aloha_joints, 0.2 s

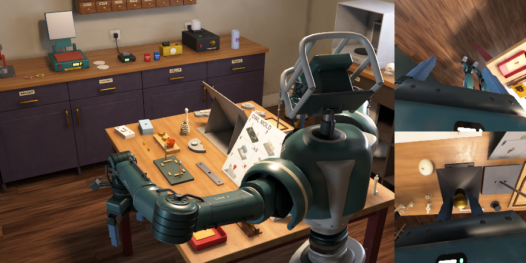R joints 87 75 -87 62 -91 90 91, 438 -611 201, -1 -1 -100, 97 -24 0, 36. L joints -18 106 18 109 104 -84 38, 380 426 266, 0 0 -100, 26 -97 0, 110. Torso joints 501. Base. Camera -427 1039 1053, 60 -67 -44, -75 -66 -1
[-0.306, 1.853, 0.306, 1.897, 1.823, -1.472, 0.663, 1.00, 1.517, 1.301, -1.522, 1.078, -1.596, 1.566, 1.591, 0.33, 0.501, 0.000, 0.000, 0.000]

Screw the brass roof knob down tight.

[-0.306, 1.853, 0.306, 1.897, 1.823, -1.472, 0.663, 1.00, 1.516, 1.301, -1.522, 1.078, -1.596, 1.566, 1.596, 0.54, 0.501, 0.000, 0.000, 0.000]
